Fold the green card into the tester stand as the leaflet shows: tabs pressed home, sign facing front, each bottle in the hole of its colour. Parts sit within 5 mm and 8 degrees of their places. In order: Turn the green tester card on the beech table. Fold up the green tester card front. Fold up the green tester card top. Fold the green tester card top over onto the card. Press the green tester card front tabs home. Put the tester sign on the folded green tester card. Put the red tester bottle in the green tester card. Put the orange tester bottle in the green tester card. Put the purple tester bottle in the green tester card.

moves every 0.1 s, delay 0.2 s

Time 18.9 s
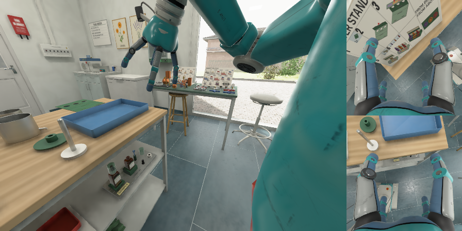C525 R484507338461587531592533522126t500427623i572500623m500572623r428500623e561495350 L388507222461586532556494583126t500573623i573500623m500427623r427500623e390483138 E450525

hold
Rt500495498i505500498m500505498r495500498
Rt500484491i516500491m500516491r484500491
Rt500475483i526500483m500526483r474500483
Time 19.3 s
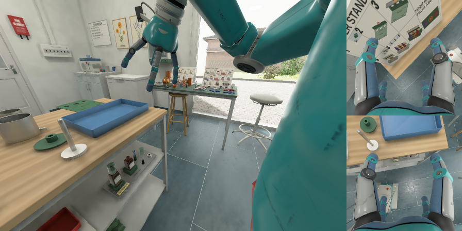C525 R484507338461587531592533522126t500427623i572500623m500572623r428500623e561495350 L388507222461587531556495583126t500573623i573500623m500427623r427500623e390482139 E450525

Rt500475480i527500479m500527479r473500479
Rt500483485i518500483m500518483r482500483
Rt500492491
hold
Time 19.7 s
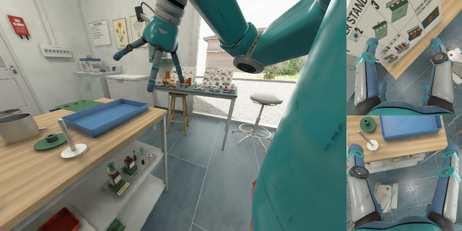C525 R484507338461587531592533522126t500400605i599500606m500599606r401500606e561495350 L388507222461587531556495583126t500573623i573500623m500427623r427500623e390483139 E450525

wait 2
Li503500499r497500499
Li511500495r489500495
Li514500492r486500492
Li517500489r483500489
